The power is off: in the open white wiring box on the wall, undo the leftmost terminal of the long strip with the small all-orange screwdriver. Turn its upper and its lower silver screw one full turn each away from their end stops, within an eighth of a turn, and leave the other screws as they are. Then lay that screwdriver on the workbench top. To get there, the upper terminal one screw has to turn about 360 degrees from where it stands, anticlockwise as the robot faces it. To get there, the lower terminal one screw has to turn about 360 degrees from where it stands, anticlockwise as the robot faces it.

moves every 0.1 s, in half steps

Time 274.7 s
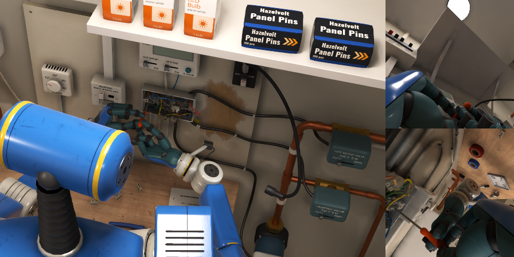C545 R486803549448421531421559517000t515537624i516556626m506545563e548829447 L485802555599490497510600498001t516465624i516444625m506455563e416811486

R501500507 L498500499t500502500i500497500
R501498507 L499498497501500507500
R501498507500502496500 L499496497502500516500i500499500
R504496506497502490500 L498492499505500526500
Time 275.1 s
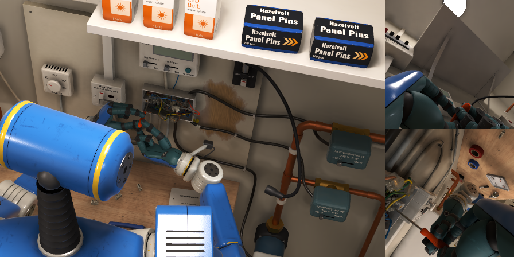C545 R486803549446422531422560517000t514537624i516556626m506545563e548829448 L485802554600497497503600499004t516467624i516442625m506455563e413812485

R504496506496502488500 L498492499506500533500
R504496506496502488500 L499492502508500538500t500499499
R504496506496502488500 L500492500508500540500
R504496506497502486500 L500492500508500540500
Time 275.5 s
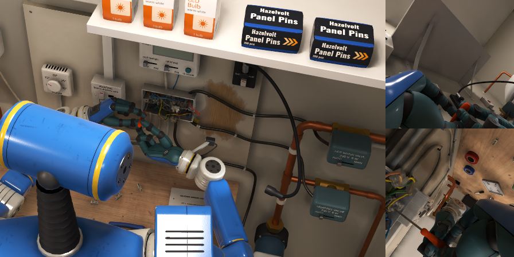C545 R486803549440427534427567515000t514538624i516556626m506545563e553826448 L484801554597522497478597505004t516467623i516441625m506455563e405813485

R504496506497502486500 L500492500508500540500
R504496506499502487500 L502492501508500538500i500502500m500501511
R504496506499502487500 L504492501508500538500t500494499i501507498m500501509
R504496506497500486500 L504492501508500540500t500488497i501511496m500500504
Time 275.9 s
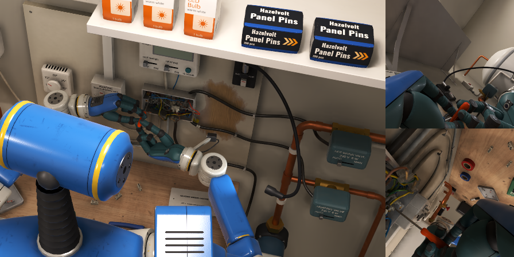C545 R486803549434433535433573514000t514538624i516556626m506545563e558823449 L485801554588547499453588510001t516466623i516443625m506456571e397809488

R504496506497500486500 L504492501508500540500t500489497m500500497
R504496506497502486500 L504492500508500540500t500492498i501507498
R504496506497502486500t507534482 L504492500508500540500t500494499i501504499m500500497
R504496506497502486500 L504494500508500540500t499496499i500502500m500500497
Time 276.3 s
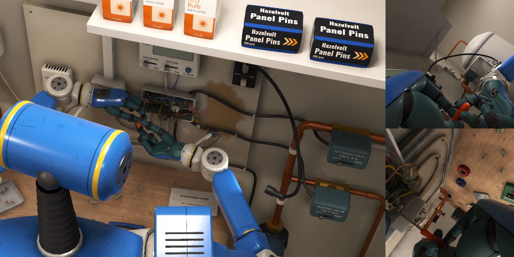C545 R486803549429439536439579512000t514538624i516556626m506545563e562819450 L485801554575566502434574514001t516466624i516445624m507456568e391801492

R504496506499502487500 L504494500508500538500t499497499i500499500e482444527
R506496507499502487500 L506494500508500538500t499498499m500500499
R503496508497502486500 L506494500507500537500t500499499i500498500m500500501
R503496508497502486500 L507494499506500539500t499499500m500500503
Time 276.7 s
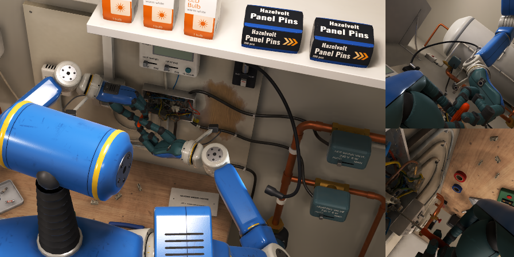C545 R485802549423447537447584511000t514538624i516557626m506545563e566815451 L485801554553585507416551518003t516467624i516442625m507456566e389790497

R503496508497502486500 L506494500508500540500t499499500m500500504
R506498507497502486500 L506494500508500540500t500496499i500503499
R506498507497502486500 L506496500508500540500t499499500i499497501m499499504
R506498507499502487500 L506496500507500535500
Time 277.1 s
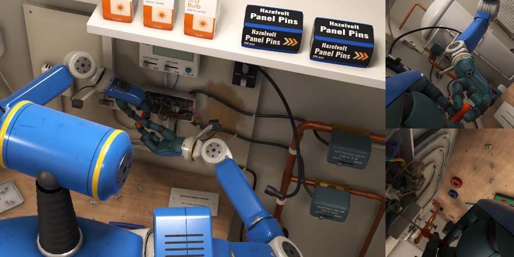C545 R486802549419455538455589509000t514538624i516557626m506545563e570810453 L485801554528595512405526520004t515467624i516441625m506456571e391779502

R503496508498500488500 L504496500507500531500m500500502
R501496507499500491500 L504498501506500524500m500500502
L502498501504500517500
R501498507500502496500 L500500500501500509500
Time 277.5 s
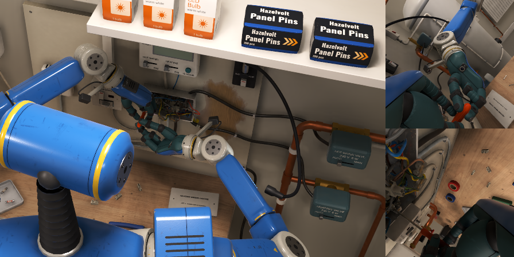C545 R486802549417459538459591509000t514538624i516557626m506545563e572807454 L486800554515598515403512521005t515468624i515439626m506456573e394772504

Lm500501501
hold
L499500502
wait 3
L497500501
L495502502t501500500
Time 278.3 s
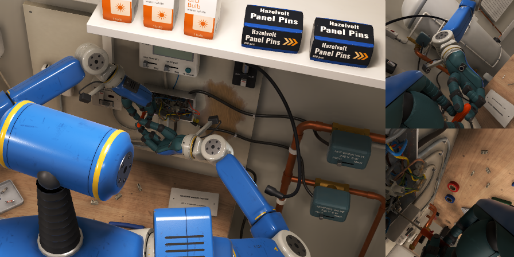C545 R486802549417460538460591508000t514538624i516557626m506545563e573806454 L486800554513598515403510521005t515467624i515439626m506457574e395772504

hold
hold
hold
Rt507533483
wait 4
Lt500495500i501505500
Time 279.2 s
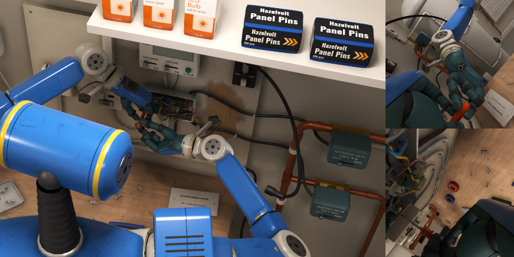C545 R486802549417460538460591508000t514538624i516557626m506545563e573806454 L485801554513598515403510521004t515467624i515439626m506457574e395772504

hold
Lt500495500i501506500
L499500504t500494498i501507498
Lt501481493i503519492m500500498
Lt503470485i506530483m500500497
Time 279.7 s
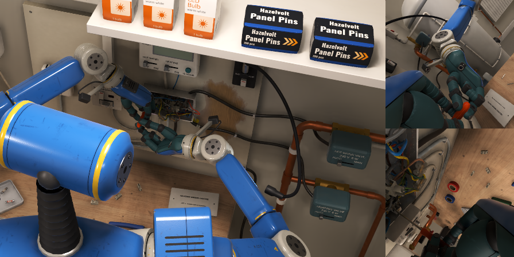C545 R486802549417460538460591508000t514538624i516557626m506545563e573806454 L485801554513598515403510521000t516463624i516443626m506457573e395772504

Lt504466482i507534480m500500497
Lm500500497
Lt504467483m500500497
Lm500500497
Lm500500497
hold
Lm500500497
hold
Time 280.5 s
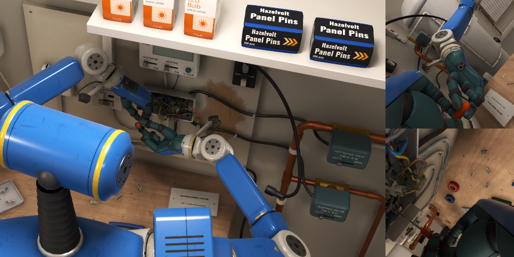C545 R486802549417460538460591508000t514538624i516557626m506545563e573806454 L485801555513598515403510521000t516462624i516444625m506456566e395772504

Lm500500497
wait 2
Rt504518493i503481492 Lm500499498
R502498505t501500500i500499500 L500498504
R501498503t500498500i500502500 L500498506
R500498500501502503500t501496500i500504500
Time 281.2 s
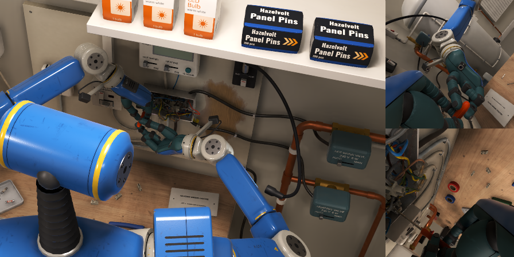C545 R486802549417460538460591509001t514536624i516559626m506545563e573806454 L485801555513598515403510521000t516462624i516444625m506455562e395772504

R497500501501500507500 L500500506499500493500
R496502500502500516500t500498500 L497500507498500484500e489514496
R496504500505500526500t500499500m500499503 L493500506496500473500
R496504500507500535500m500500504 L489500506493500465500
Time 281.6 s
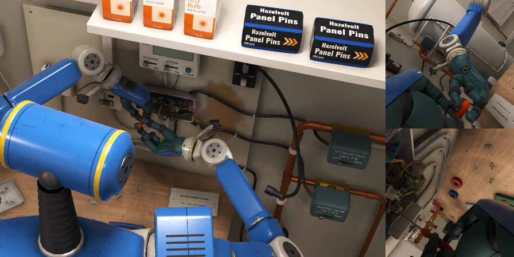C545 R486802549421452538452587510004t515533624i516561626m506544563e569811452 L486801555522597513404519521000t517462624i516444625m506455562e393774504

R493506501508500540500i500500499m500497506 L489502506492498460500
R492506503508500540500m500499507 L491502507493498458500
R493504501508500540500i500499500m500500504 L491502507493500458500
R496504500510500541500m500501504 L491502507493500458500
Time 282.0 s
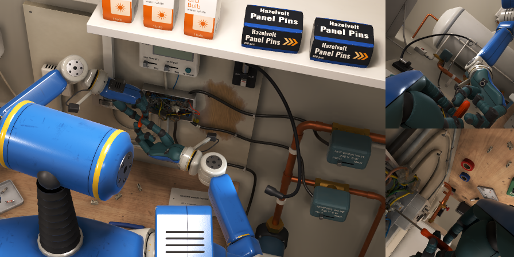C545 R486803549434433535433573514004t515533624i516561625m506542570e556824449 L485801555544589508411542519000t517462624i516444625m506455562e389786499

R496504500508500540500 L493502506492500460500
R493504501508500540500 L493504506490498459500
R492504503508500540500m500500502 L495504507491498458500
R493504501508500540500 L495506507493498458500
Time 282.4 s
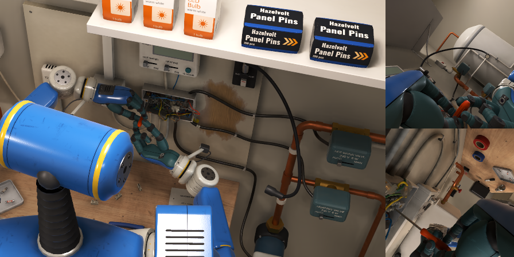C545 R485803549455416530416551518004t515533624i516561626m506543573e541832447 L485801555566575503425565516000t517462624i516444625m506455562e390797495

R493502501508500540500 L496504505493500458500
R493502501508500538500 L495506507492500460500
R494500504507500535500 L498506506492498462500e526532483
R495500502506500533500 L498506506494498467500
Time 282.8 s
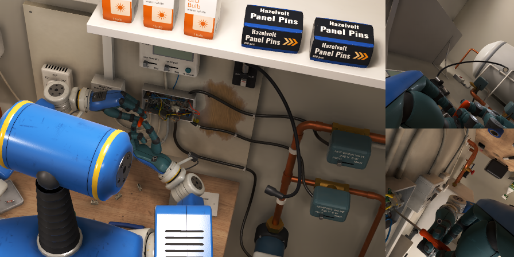C545 R485803549481405525405524520004t515533624i516561626m506543574e527834449 L485801555585552499448585511000t517462624i516444625m506455562e395806490

R497498503505500526500 L498502506495498474500
R497500501504500517500 L498502506497500481500
R499500502501500509500 L500502504t501467483i507534481
hold
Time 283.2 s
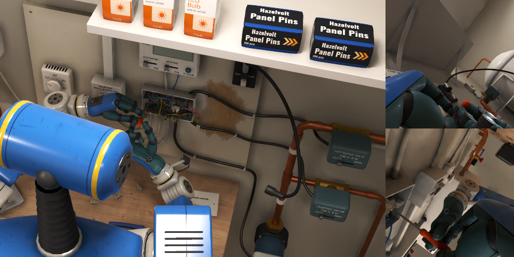C545 R485803550494403522403510520004t515533624i516561626m506543574e521834451 L484801555591541498460591509000t517462624i516444625m506455562e398808488

R502498501
hold
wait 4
R504498500
hold
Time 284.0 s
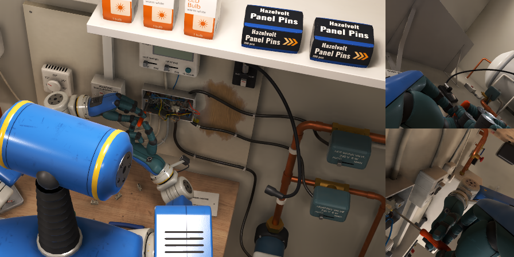C545 R485803549494403522403510520004t515533624i516561626m506543574e521834451 L484801555591541498460591509000t517462624i516444625m506455562e398808488

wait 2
R499500502
hold
R497500501
hold
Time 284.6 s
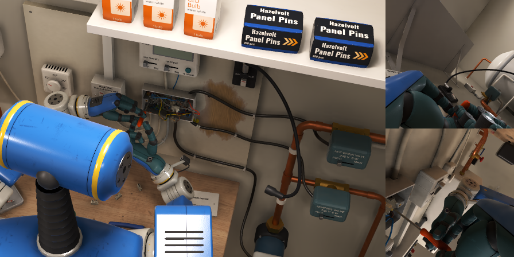C545 R485803549494403522403510520004t515533624i516561626m506543574e521834451 L484801555591541498460591509000t517462624i516444625m506455562e398808488

hold
hold
Rt500504501i500494500
hold
Rt501504500i501493499
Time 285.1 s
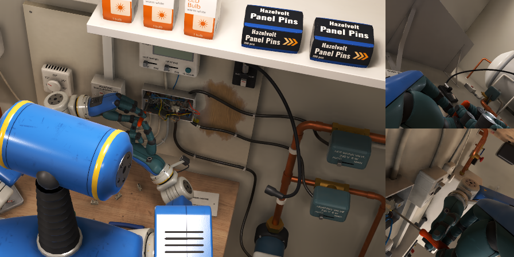C545 R485803549494403522403510520001t515535625i516558626m506543574e521834451 L484801555591540498460591509000t517462624i516443625m506455562e398808488

Rt501507498i501491497 Lt500468483i507535480
Rt502520492i504479491m500500498
Rt504532485i507468483m500500497
Rt504535482i507466480m500500497
Ri507465480m500500497
Rm500500497
Rm500500497
Rm500500497 L502498505500498500500
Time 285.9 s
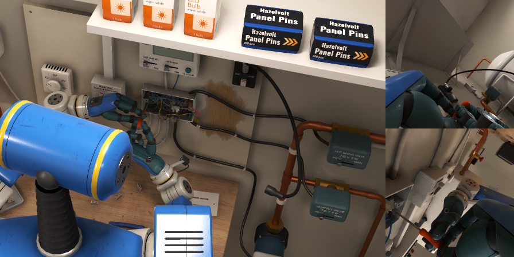C545 R485803549494403522403510520000t515537624i516556626m506543569e521834451 L484801555591541498460591509000t517462624i516444625m506455562e398809488

hold
Rm500500497
hold
Rm500500497
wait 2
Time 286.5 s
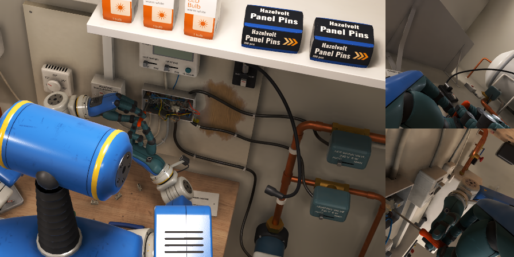C545 R485803549494403522403510520000t515537624i516556626m506543565e521834451 L484801555591541498460591509000t517462624i517444625m506455562e398809488

R503500503m500501499 L503498503t499483493i503519492
R502500505 L502498501t500501500i500501500
R503498508 Lt500502500i500498500
R503498508501502498500 L503498499t500503500i500496500
R506498507499502493500 L503498499501500507500
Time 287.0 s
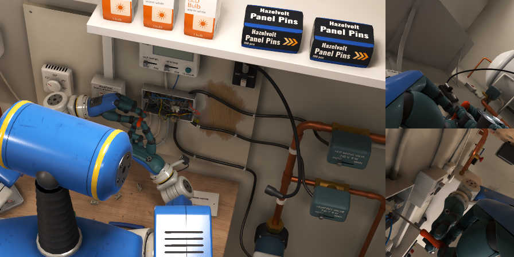C545 R484803550494403522403511520000t514538624i516556626m506544563e521834451 L484801555591541499460591509002t517465624i516441626m506455562e398809488

R509500506495502485500 L503498499502500516500
R511498504493502474500e551498492 L504494501504500527500m500500501
R512498503493502465500e566496492 L504494500507500535500i499500500m500500502
R514496503492500460500e574490493 L506494500508500540500t499501500i499500500m500501507
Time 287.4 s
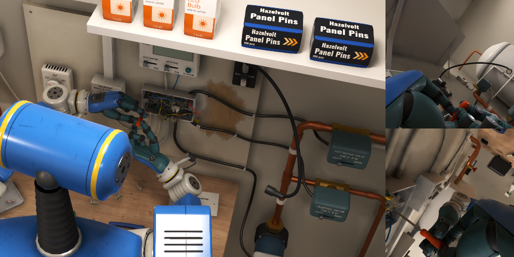C545 R484803550479405525406526520000t514538624i516556626m506544563e529834449 L484801555584554500446583511004t516466624i516439626m506455563e394805490

R514496503490502459500e573486495 L507494499508500540500m500503507
R511496504490502459500t507533483m500501499e574480498 L507492499508500540500m500501507
R511496504490502459500 L507494499508500540500m500500505
R513494505492502460500 L506494500508500540500m500499504
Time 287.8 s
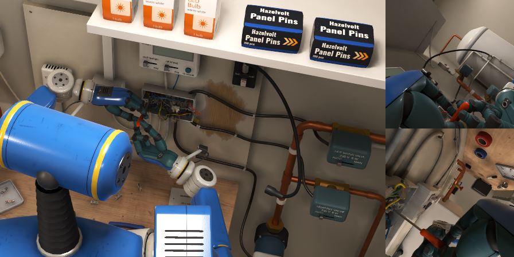C545 R485803550458414529414548518000t514538624i516556626m506545563e543831448 L484801555569572503428568515004t516467624i516439626m507457571e389796495

R513494505492502460500 L506496500508500540500
R511494504490502459500 L506494500508502540500
R509492506490502459500 L506496500508500540500
R509492506491502458500 L506496500508500540500
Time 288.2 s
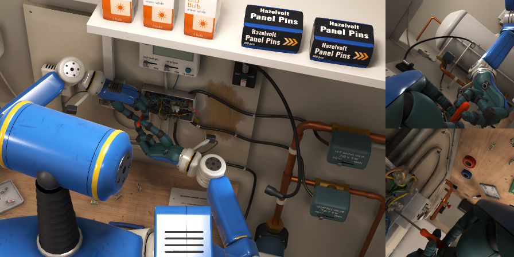C545 R485803549435433535433573514000t515538624i516556626m506545562e558823449 L485801555544589508411542519004t516467624i515439626m507457574e389785500

R509492506492502460500 L507498499508500540500
R509490506493502463500 L506496500507500537500e521438522
R509492506494500467500 L504496500506500533500
R506494507495500474500 L502498501506500524500
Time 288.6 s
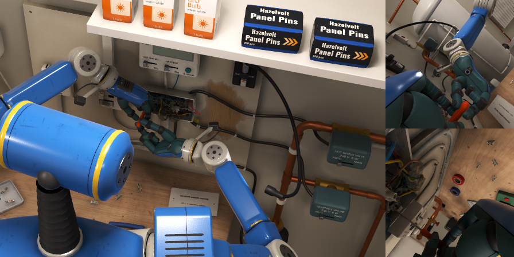C545 R486802549420452537452587510000t515538624i516556626m506545562e570811453 L485801555521597513404518520004t516467624i515439626m507457574e392774504

R504494506497502481500 L502498501504500517500
hold
R503496508500502496500
hold
